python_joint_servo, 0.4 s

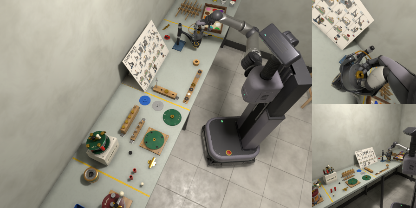R joints 110 114 95 110 -108 -82 28, 336 -522 207, 0 0 -100, 82 -58 0, 16, tips 7 25 104, 22 52 105, 6 55 105, -8 35 48. Torso joints 697. Base. Camera 725 806 1515, -3 -50 -87, -100 6 0
arm.servo_j([1.918, 1.988, 1.660, 1.917, -1.883, -1.432, 0.491])
arm.gripper.move(0.016)
arm.move_thumb(0.007, 0.025, 0.104)
arm.move_index(0.022, 0.052, 0.105)
arm.move_middle(0.006, 0.055, 0.105)
arm.move_ring(-0.008, 0.035, 0.048)
torso.move(0.697)
base.move(0.000, 0.000, 0.000)

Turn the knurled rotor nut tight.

arm.servo_j([1.886, 1.944, 1.667, 1.958, -2.025, -1.549, 0.811])
arm.gripper.move(0.001)
arm.move_thumb(0.019, 0.050, 0.094)
arm.move_index(0.018, 0.040, 0.100)
arm.move_middle(0.005, 0.044, 0.100)
arm.move_ring(-0.008, 0.036, 0.047)
